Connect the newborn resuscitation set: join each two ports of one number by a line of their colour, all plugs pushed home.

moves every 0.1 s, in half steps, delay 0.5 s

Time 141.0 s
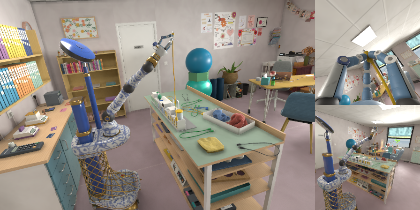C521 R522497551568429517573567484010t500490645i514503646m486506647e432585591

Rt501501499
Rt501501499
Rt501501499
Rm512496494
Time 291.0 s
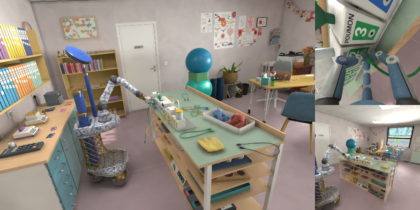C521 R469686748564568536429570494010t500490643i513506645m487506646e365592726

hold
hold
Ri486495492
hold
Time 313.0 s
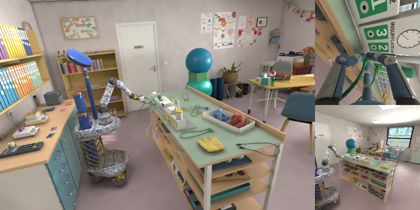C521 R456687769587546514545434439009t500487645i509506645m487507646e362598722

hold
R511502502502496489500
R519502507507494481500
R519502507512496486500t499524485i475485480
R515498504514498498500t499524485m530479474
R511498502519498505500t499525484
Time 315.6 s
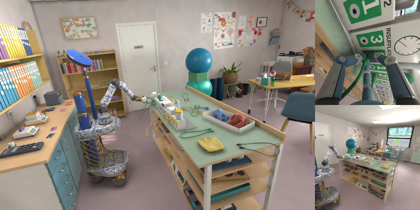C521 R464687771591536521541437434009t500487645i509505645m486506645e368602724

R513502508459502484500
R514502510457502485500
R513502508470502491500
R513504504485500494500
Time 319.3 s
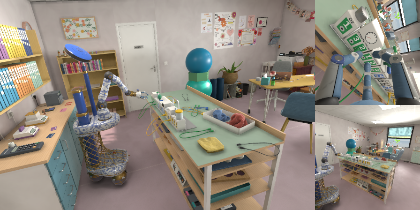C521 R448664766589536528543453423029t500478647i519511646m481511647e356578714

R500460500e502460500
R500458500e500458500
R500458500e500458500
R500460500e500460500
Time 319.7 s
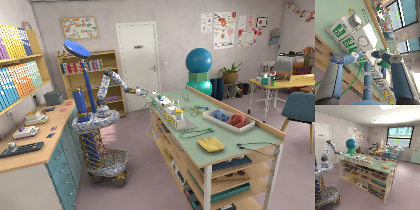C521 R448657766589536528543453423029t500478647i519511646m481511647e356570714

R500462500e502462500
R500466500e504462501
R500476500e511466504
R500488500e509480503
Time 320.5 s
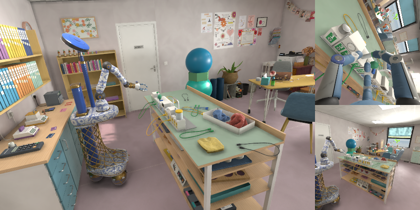C521 R448638766589536528543453423029t500478647i519511646m481511647e356552714

R503496520515506506500
R505494542531512513500
R506496564544518521500
R506496574553522526500
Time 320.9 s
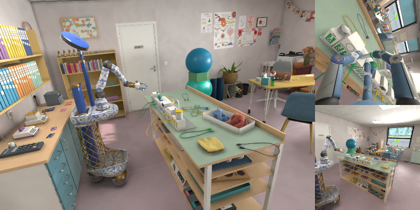C521 R448637766589536528543453423029t500478647i519511646m481511647e358550714

R507498582557524527500
R507498582557526527500
R507498582555528527500
R507496580555528525500
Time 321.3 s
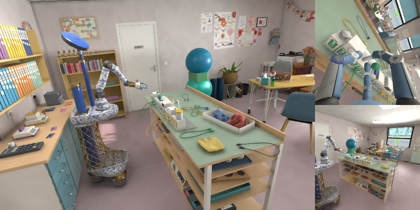C521 R449636771588537529542465416029t500478647i519511646m481511647e358550715

R507498582555528525500
R507498580555528527500
R507498582553530528500
R509498580553530526500
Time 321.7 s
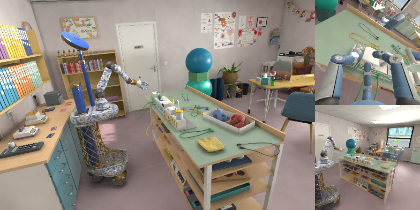C521 R451636788586543528527510404029t500478647i519511646m481511647e364554721

R507498582553532526500
R507498580553532526500
R507498580551534526500
R507498578549532524500
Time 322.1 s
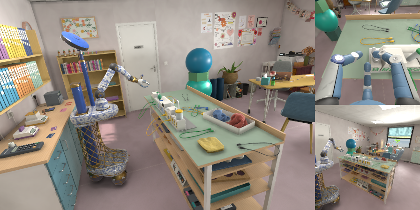C521 R452636806583549528499552414029t500478647i519511646m481511647e370560728

R506498562539526518500
R505498542526518512500
R503498520515510506500
hold
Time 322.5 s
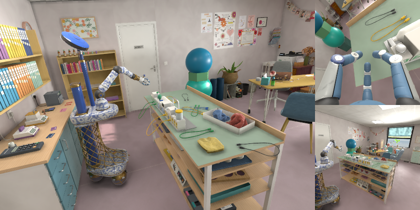C521 R454636824579554528467577445029t500478647i519511646m481511647e377570737

R500498500
hold
hold
B500501499
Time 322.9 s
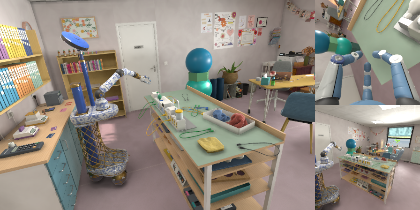C521 R456636837576558528446581478029t500478647i519511646m481511647e379580747

B500502498
B500504498
B499506497
B499507495
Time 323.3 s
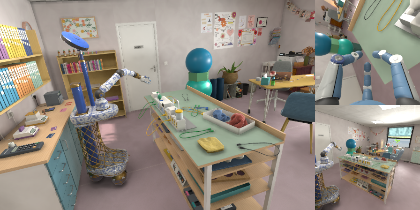C521 R456636838576558529445582481029t500478647i519511646m481511647e379581747

B499508494
B499510493
B499512492
B499513491
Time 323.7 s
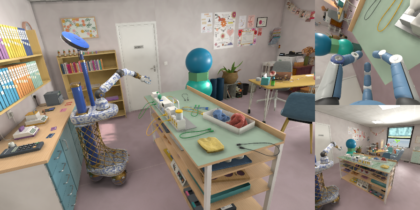C521 R456636838576558528445582481029t500478647i519511646m481511647e379581748

B498514490
B498516488
B498518487
B498519487
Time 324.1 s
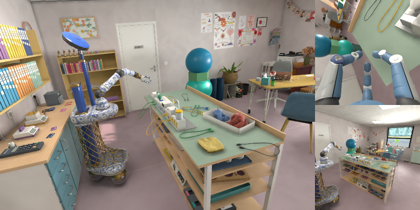C521 R457636839577558527445582482029t500478647i519511646m481511647e379581750

B498521486
B498522485
B498523483
B498525482
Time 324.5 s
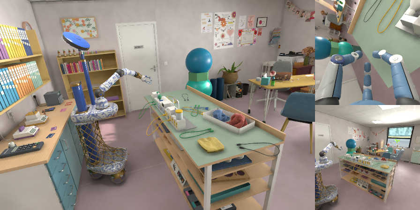C521 R459636840578558525445582484029t500478647i519511646m481511647e378581754

B498527482
B497528481
B497528480
B497530479
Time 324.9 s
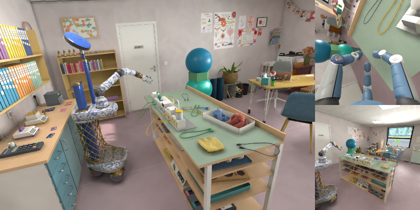C521 R462636842579558521444582486029t500478647i519511646m481511647e377581759

B497531478
B497533477
B497534476
B497535476
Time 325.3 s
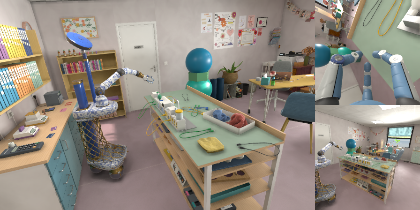C521 R467636845580558516443582490029t500478647i519511646m481511647e376581766

B497536475
B497537474
B497538473
B497539473
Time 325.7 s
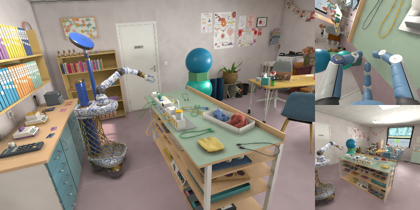C521 R471636847581558511443582494029t500478647i519511646m481511647e376581775

B497541472
B496542471
B496542470
B496543470
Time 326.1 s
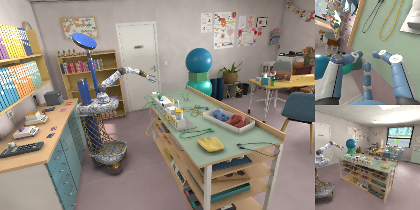C521 R477636849581558505442582498029t500478647i519511646m481511647e377581784

B497544469
B497545469
B496545468
B496546468
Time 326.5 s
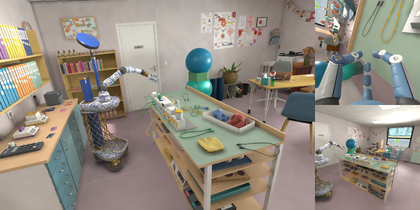C521 R484636851582558497442582503029t500478647i519511646m481511647e378581795

B496547467
R500500500500500502500 B496548467
R500500500 B496548467
B496548466
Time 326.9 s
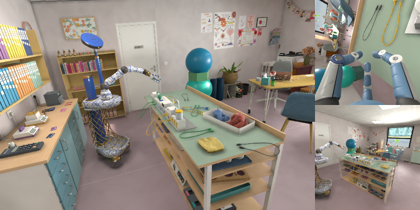C521 R492636852581558489443582509029t500478647i519511646m481511647e381581807

B496549466
B496550466
B496550465
B496550465
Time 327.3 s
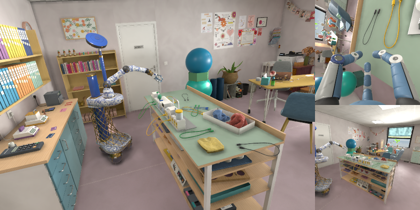C521 R498636853579558482443581514029t500478647i519511646m481511647e384581819

B496550465
B497551464
B497551464
B496551464
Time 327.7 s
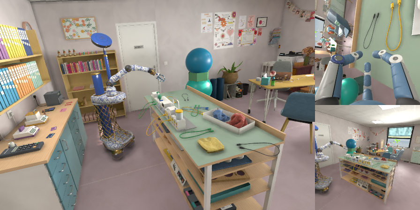C521 R508636853577558473445581520029t500478647i519511646m481511647e390581831

B495551465
B496552464
B496551464
B496551464
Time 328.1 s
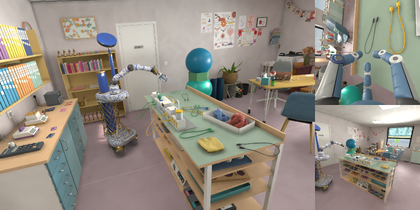C521 R516636851573558465448581526029t500478647i519511646m481511647e397581842

B496551465
B496551465
B496551464
B496551464
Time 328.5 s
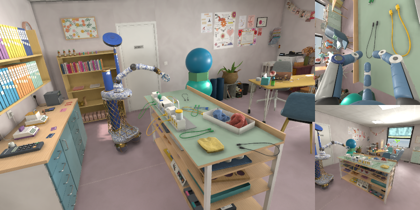C521 R523636850569558458451581531029t500478647i519511646m481511647e405581854

B496550465
B496550466
B496550465
B496549465
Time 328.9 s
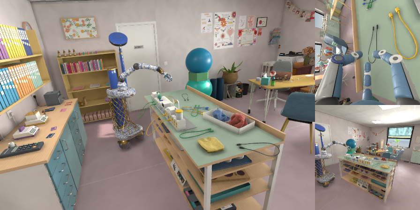C521 R532636847564559451454581536029t500478647i519511646m481511647e414581864

B496548466
B496548467
B496548467
B497547467
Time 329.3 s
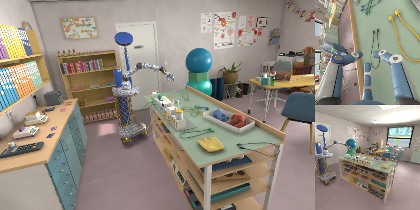C521 R540636843558559443459581542029t500478647i519511646m481511647e424581873

B497546468
B496545469
B496545469
B496544469
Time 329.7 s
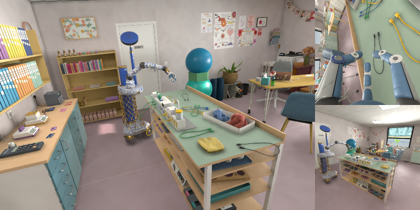C521 R547636838552559437464581546029t500478647i519511646m481511647e435581880

B496543470
B497542470
B497542471
B497541472
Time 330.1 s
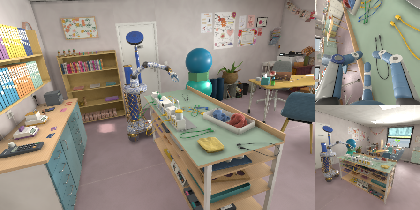C521 R553636834545559433468581549029t500478647i519511646m481511647e446581886

B496539473
B496538473
B497537474
B497536475
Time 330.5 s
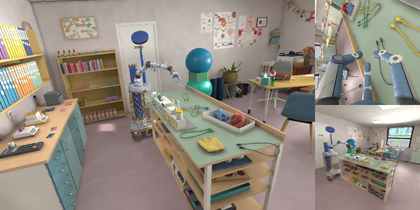C521 R559636828539558429473581552029t500478647i519511646m481511647e457581891

B497535475
B497534476
B497533477
B497532478
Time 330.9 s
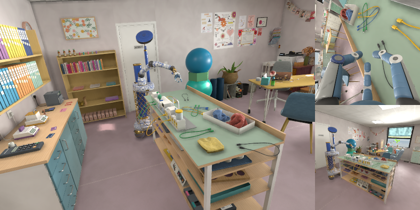C521 R563636823533558426478581554029t500478647i519511646m481511647e467581895

B497530479
B497529480
B498528481
B498527481
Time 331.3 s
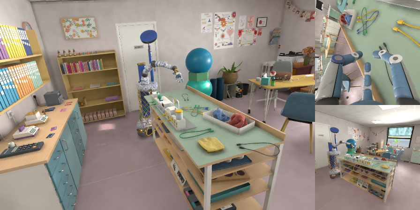C521 R566636819528558424481581555029t500478647i519511646m481511647e476581897

B498525482
B497523484
B498522485
B498521486
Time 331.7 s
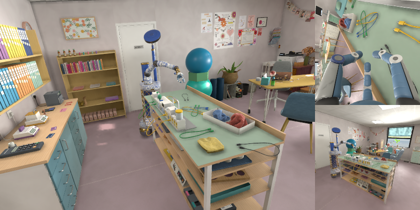C521 R569636815523559422485581557029t500478647i519511646m481511647e484581898

B498519486
B498517487
R498498500 B498516489
B499515490
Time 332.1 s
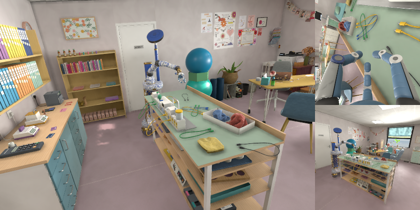C521 R571636811518559421488581557029t500478647i519511646m481511647e491581899

B499514491
B499512492
B499510493
B499508494
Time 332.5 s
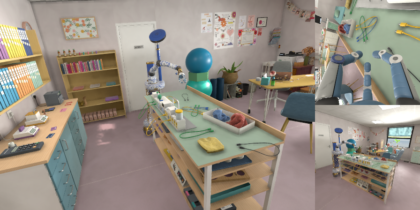C521 R572636808515558420491581558029t500478647i519511646m481511647e496581899

B499507495
B499506496
B500504497
B500502498
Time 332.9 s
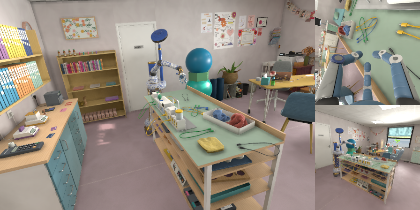C521 R574636806513558420492581558029t500478647i519511646m481511647e500581899

hold
hold
hold
hold
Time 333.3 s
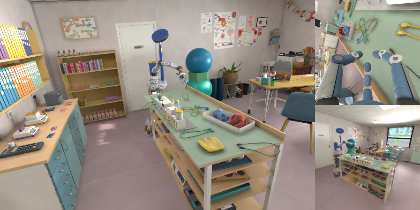C521 R574636805511559420493581558029t500478647i519511646m481511647e502581899

R498524502
R495554505
R493584505
R491604506
R490612504500502500500
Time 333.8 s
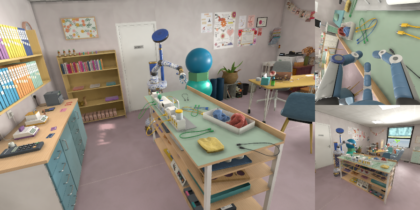C521 R574636805511558420493581558029t500478647i519511646m481511647e502581899

R492616501
R493614497
R494606491
R496580487
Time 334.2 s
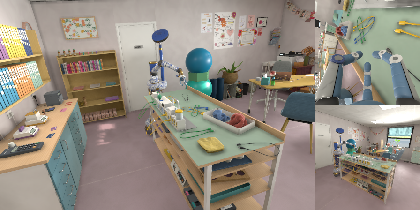C521 R573644805511558420493581558029t500478647i519511646m481511647e503583898

R500552486
R501524492
R500508498
hold
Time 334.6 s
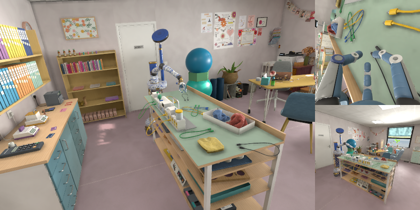C521 R571672805510559420494581558029t500478647i519511646m481511647e507594894

hold
hold
R503508481500506500500
R506518464500510500500
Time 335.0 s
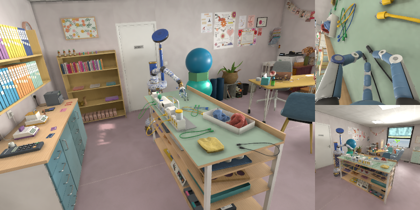C521 R571685803510559420494581558029t500478647i519511646m481511647e509604892

R510524460500510500500
R506522464500508500500
R504520475498506500500
R501518484
R500516490
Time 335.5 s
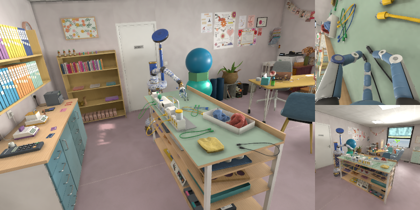C521 R571686801509559420495581559029t500478647i519511646m481511647e510606891

R501514492t500503500i498499500m502499500
R501510494500500500500t500509500i493496500m507496500
R500508498t500511500i490495500m510495500
R500508500t500502499i497500499m503500499
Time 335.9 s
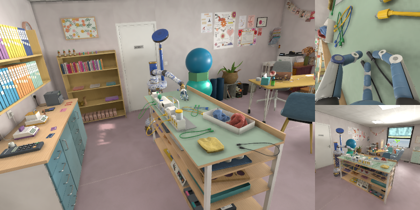C521 R572690794504559420499580559029t500478647i519511646m481511647e514619891

R500506500t500505498i493498497m507498497
R500506500t500505497i492498496m508498496
R498506500
hold
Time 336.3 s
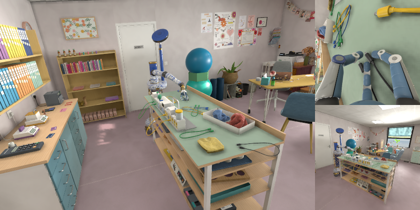C521 R572694791503559419499581559022t500481647i517508646m483508646e516624892

R498504500
hold
hold
hold
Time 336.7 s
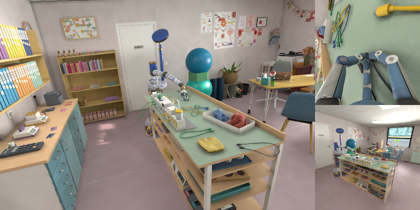C521 R572695791503559419499581559009t500489645i513504645m488504645e516625892

R500498500
R498482500
R498458500
R495426505t500501500m508499497
R493404509498500500500
R490388512494498501500
R488380514492498503500
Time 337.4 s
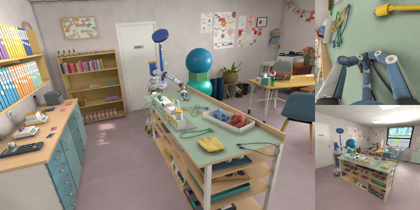C521 R572695791503559419499581559008t500490644i513504645m488504645e516625892

R487378518492498503500
R483380519490498504500
R483380521488496504500
R483380521489498506500
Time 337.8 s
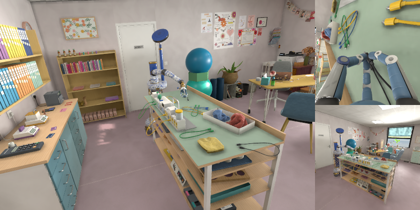C521 R572680792503558419499581558008t500491644i513504645m488504645e513612891

R483380521491498506500
R483382521490498504500
R481380521488498504500i492499497
R483380521488498504500
